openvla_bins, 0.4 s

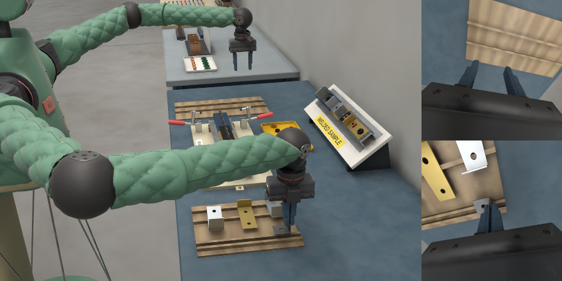R 198 201 1169, 4 90 42, 100 -7 6, 2. L 139 -317 1993, 5 90 43, -99 9 -8, 52. Base. Camera 748, -4 -90 -43

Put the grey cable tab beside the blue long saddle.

120 73 132 128 127 127 0 128 128 128 128 128 128 120 128 128 128
